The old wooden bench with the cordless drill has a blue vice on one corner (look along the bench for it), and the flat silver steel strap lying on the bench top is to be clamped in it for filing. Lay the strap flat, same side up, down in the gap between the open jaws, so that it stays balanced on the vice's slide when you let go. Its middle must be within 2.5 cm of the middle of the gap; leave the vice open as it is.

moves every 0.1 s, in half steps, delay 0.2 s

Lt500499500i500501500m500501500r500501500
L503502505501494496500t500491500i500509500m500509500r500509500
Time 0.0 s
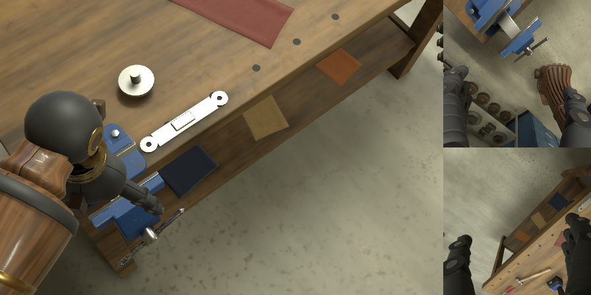C566 R597646352500600500401500513126t500425645i523574647m500574647r477574647e617617274 L464683309500600500599500487126t500576645i523426647m500426647r477426647e437628228

L506504515501486489500t500488500i500512500m500512500r500512500
L514510532503474481500t500489500i500511500m500511500r500511500
L524516554506460468500t500491500i500511500m500511500r500511500
R501498498 L532518570508450457500t500493500i500511500m500511500r500511500
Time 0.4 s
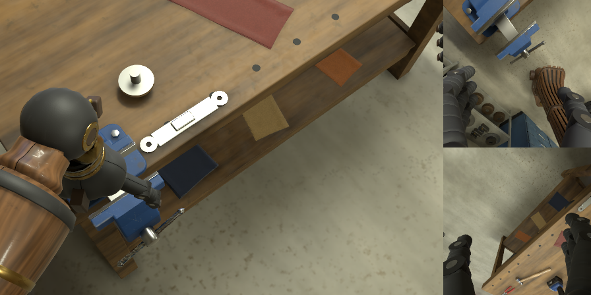C566 R597646352500600500401500513126t500425645i523574647m500574647r477574647e617617274 L466684311506600501600494495112t500566645i523436647m500436647r477436647e438627228

L539516581510446450500t500494500i500511500m500511500r500511500
L544514586514444447500t500494500i500504500m500504500r500504500
L546510587517444442500t500493499i500504500m500504500r500504500
R500500500 L544504586518446440500t500492499i500503500m500503500r500503500
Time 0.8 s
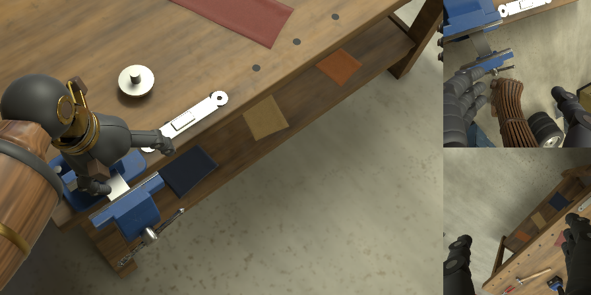C566 R598646352500600500401500513126t500425645i523574647m500574647r477574647e617616274 L475688330539590518584457534091t500558646i523449647m500449647r477449647e442622236

L539500583518446440500t500499500
L527496576518446438500t500487501i500510500m500510500r500510500
L517494570519444437500t500498500i500500499m500500499r500500499
L507496554517448444500t500487500i500506500m500506500r500506500
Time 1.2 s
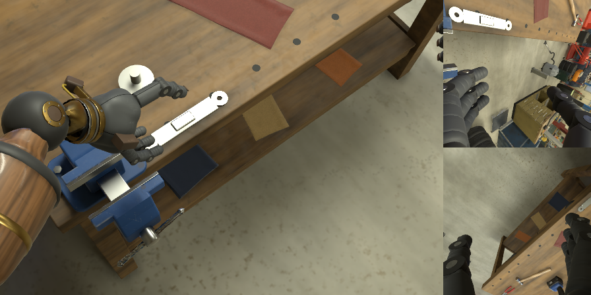C566 R598646352500600500401500513126t500425645i523574647m500574647r477574647e617617274 L484688349561563548538423552080t500551646i523454647m500454647r477454647e440630238

L497498538511456454500t500502499i500496500m500496500r500496500
L495498528511462460500
L494502526509462463500
L491506523507458461500
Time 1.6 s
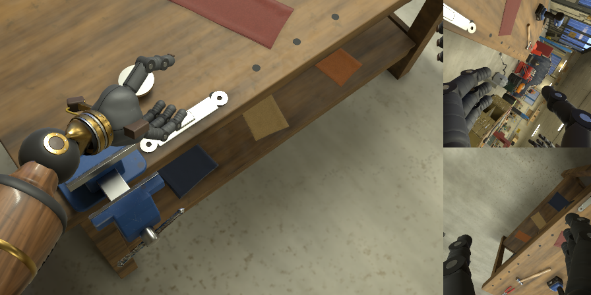C566 R597646352500600500401500513126t500425645i523574647m500574647r477574647e617617274 L484687358558538572494414550073t500546646i523455647m500455647r477455647e436641235

L486508520506454457500
L487508514504456460500
L490512509500460467500e504596484
L493512506497464470500e512604489
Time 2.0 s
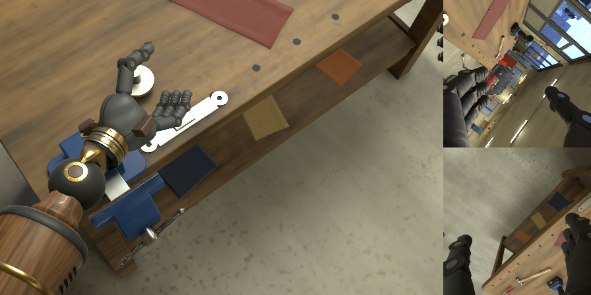C566 R598646352500600500401500513126t500425645i523574647m500574647r477574647e617617274 L481688364540518590453420538079t500549645i523452647m500452647r477452647e433658231

L498514507494464468500
L498514509493460465500
L499514511492454461500
L499516515487452458500
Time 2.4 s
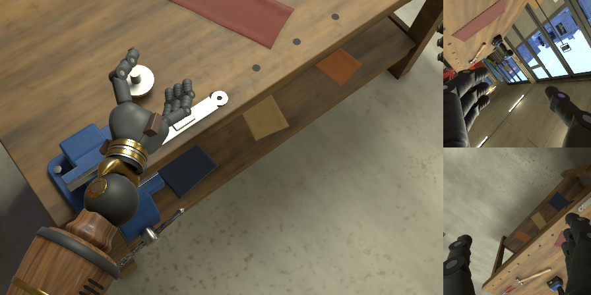C566 R598646352500600500401500513126t500425645i523574647m500574647r477574647e617617274 L479691365517514598426436522079t500549645i523452647m500452647r477452647e436680229

L499518519483454457500
L499520523481454457500
L499528527478452454500
L499536531475450450500
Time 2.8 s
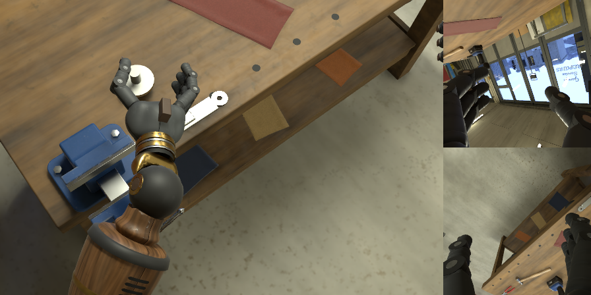C566 R597646352500600500401500513126t500425645i523574647m500574647r477574647e617617274 L478696370485527595405468494079t500549645i523452647m500452647r477452647e458714241

L506546532472446447500
L514554532470442446500
L522560532468440446500
L528562530469440448500
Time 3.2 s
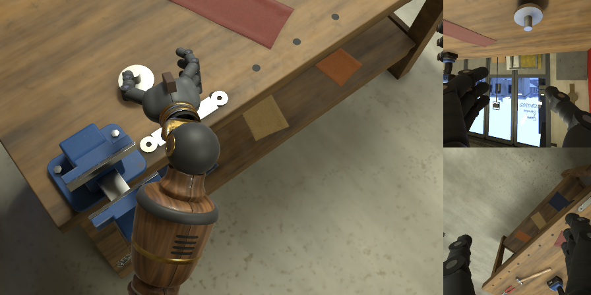C566 R597646352500600500401500513126t500425645i523574647m500574647r477574647e617617274 L479705376468551580407499464079t500549645i523452647m500452647r477452647e478722257

L535564526470436454500
L540564521471434460500
L543558516477436467500
L540556513481440474500
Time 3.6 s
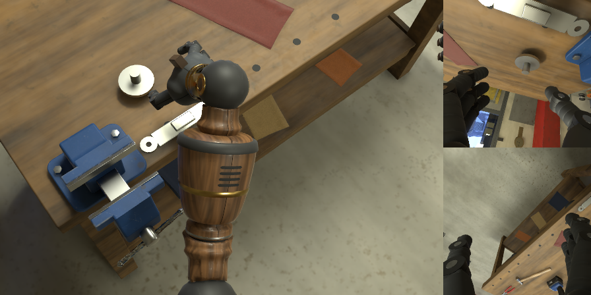C566 R598646352500600500401500513126t500425645i523574647m500574647r477574647e617617274 L486720382463580548437516424079t500549645i523452647m500452647r477452647e502716277

L535554510485442479500
L530554505487444483500
L523546502492454485500
L516534500496468491500
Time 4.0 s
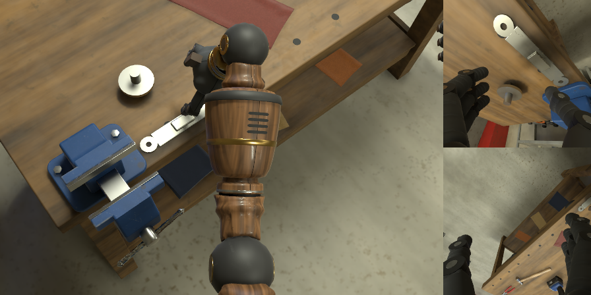C566 R598646352500600500401500513126t500425645i523574647m500574647r477574647e617617274 L494732384464592518482512402079t500549645i523452647m500452647r477452647e514702289

L510520498499482496500
hold
L500500498500498500500
hold
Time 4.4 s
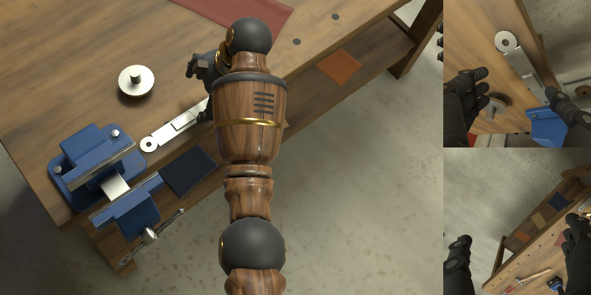C566 R598646352500600500401500513126t500425645i523574647m500574647r477574647e617617274 L498739384466594507504509400079t500549645i523452647m500452647r477452647e517694294

hold
L498508500
L496522501
L494534500
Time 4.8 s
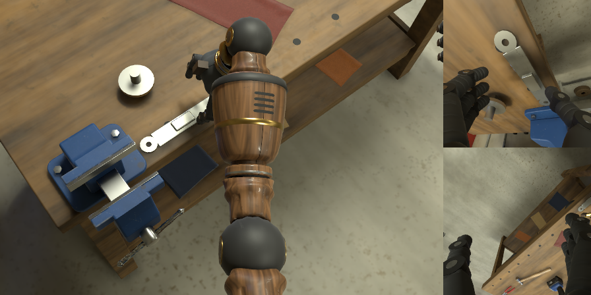C566 R598646352500600500401500513126t500425645i523574647m500574647r477574647e617617274 L498739384466594507504509400079t500549645i523452647m500452647r477452647e517693294

L494542500
L498538499502504500500
L501528496502508500500
L502518491500514500500
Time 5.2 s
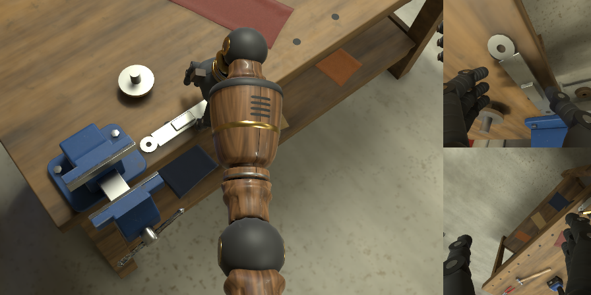C566 R597646352500600500401500513126t500425645i523574647m500574647r477574647e617617274 L496747384466594507504509400079t500549645i523452647m500452647r477452647e517694294

L505508488500522500500
L510502483500530500500
L512500483500534500500
L510498483500534500500
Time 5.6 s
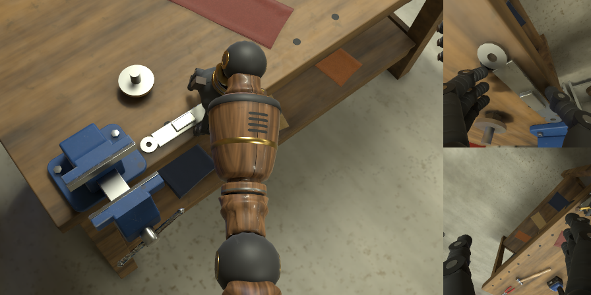C566 R598646352500600500401500513126t500425645i523574647m500574647r477574647e617617274 L497751382468594512490509401079t500549645i523452647m500452647r477452647e516701290

L510498483500532500500i500501500
L508500484500532500500
L506500484500530500500
L505500488498524500500
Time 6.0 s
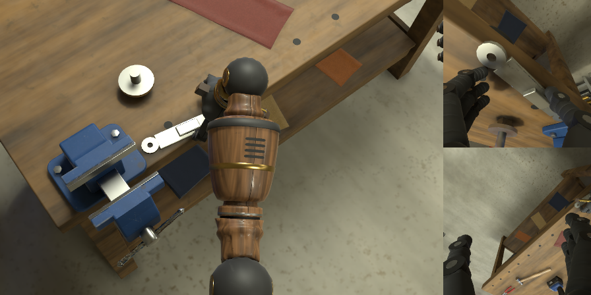C566 R598646352500600500401500513126t500425645i523574647m500574647r477574647e617617274 L500751378473594521462510408079t500549645i523452647m500452647r477452647e514713282

L504500493498516500500
L503500495
hold
hold
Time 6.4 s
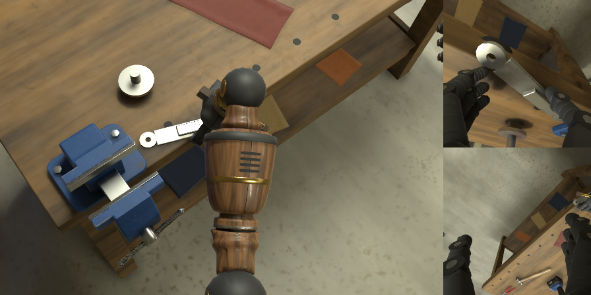C566 R598646352500600500401500513126t500425645i523574647m500574647r477574647e617617274 L501751376475594524450509414080t500550645i523452647m500452647r477452647e513716279

L502498500502492500500
L503498497504482499500
L505496497504468501500
L509496496508456500500t500497500i500503500m500503500r500503500
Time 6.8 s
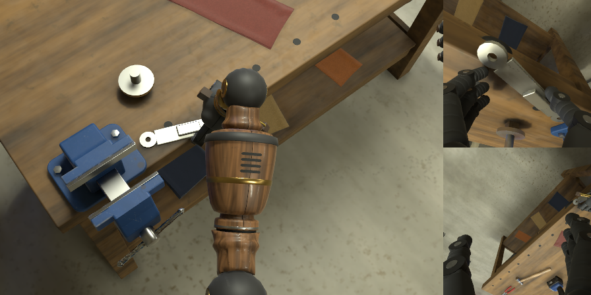C566 R597646352500600500401500513126t500425645i523574647m500574647r477574647e617617274 L501751376475594524454510412079t500550645i523452647m500452647r477452647e513716279

L511498495517456502500t500493500
L513502495526464504500t500497500i500503500
L516504496538478505500t500497500i500505500m500505500r500505500
L518506498549488508500t500494500i500505500m500505500r500505500
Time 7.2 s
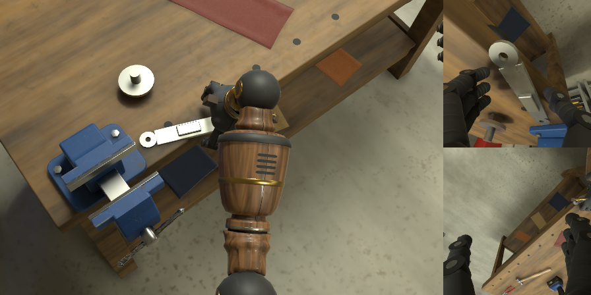C566 R598646352500600500401500513126t500425645i523574647m500574647r477574647e617617274 L504751375466590526485522404073t500546645i523455647m500455647r477455647e518719277

L518510500554490511500t500498500i500505500m500505500r500505500
L521510501556490511500t500493500i500505500m500505500r500505500
L523510501556488509500t500495500i500505500m500505500r500505500
L523512501555484507500t500492500i500508500m500508500r500508500
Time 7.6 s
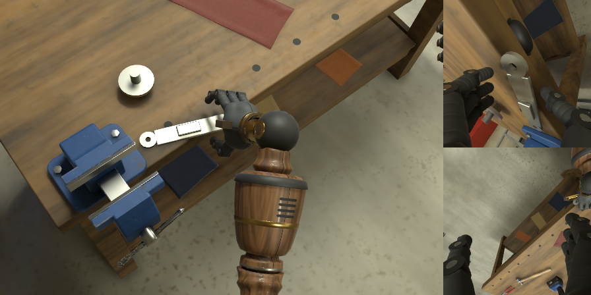C566 R597646352500600500401500513126t500425645i523574647m500574647r477574647e617617274 L507752376456572555491557418064t500542645i523461647m500460647r477460647e523732262

L521512501555482505500t500495500i500505500m500505500r500505500
L519510501557482504500t500492500i500508500m500508500r500508500
L515508501554484503500t500495500i500505500m500505500r500505500
L512508499550486502500t500494500i500507500m500507500r500507500
